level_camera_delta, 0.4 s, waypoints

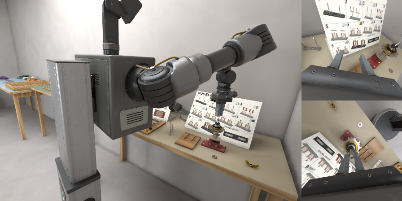R 396 278 779, -1 100 0, -92 -1 -38, 16. L 253 326 944, 85 49 19, 21 0 -98, 50. Base. Camera 488, 1 27 96, 100 -5 0

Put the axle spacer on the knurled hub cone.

R503510501501499500492 L501501499500500499500 B500500500
